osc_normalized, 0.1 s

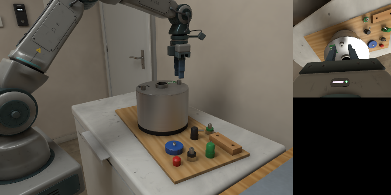R 647 -81 219, 0 0 -100, -54 -84 0, 39. Camera -22 -591 416, 65 69 -33, 72 -70 -4

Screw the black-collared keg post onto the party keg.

[-0.038, -0.040, 0.095, 0.000, 0.000, 0.124, 0.30]
